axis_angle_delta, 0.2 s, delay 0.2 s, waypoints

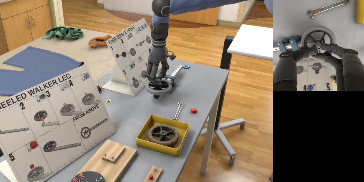R 805 -254 922, -1 0 -100, 0 100 0, 0, tips 0 -14 160, 15 14 161, -15 2 158. Base. Camera 116 740 1585, 55 -66 -51, -77 -64 1

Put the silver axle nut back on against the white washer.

position: -0.3 -0.5 -0.2; rotation: -0.01 0.01 -1.00 43.4; gripper: 0.0; thumb: 0.0 0.5 -0.4; index: 0.0 -1.0 -0.5; middle: 0.0 0.0 0.0
base: -0.1 0.0 0.0
